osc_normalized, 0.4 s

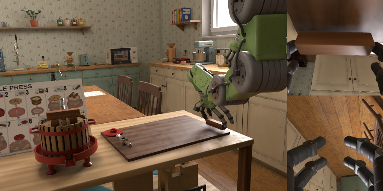R 548 -468 280, 36 -20 -91, 50 86 0, 26, tips 19 -21 146, 18 21 146, -18 21 147, -18 -21 146. L 439 -166 55, -9 -46 -88, 98 -19 0, 103, tips 18 59 146, 18 -60 146, -18 -68 147, -18 68 147. Base. Camera -209 774 413, 77 -60 -21, -62 -78 -4

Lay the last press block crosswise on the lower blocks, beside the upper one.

[0.000, 0.000, 0.000, 0.000, 0.000, 0.000, 0.59, 0.000, 0.000, 0.000, 0.000, 0.000, 0.000, 0.000, 0.000, 0.000, 0.000, 0.000, 0.000, 0.128, 0.332, 0.317, 0.001, -0.001, 0.194, -0.40, 0.000, 0.000, 0.000, 0.000, 0.000, 0.000, 0.000, 0.000, 0.000, 0.000, 0.000, 0.000, 0.000, 0.000, 0.000]
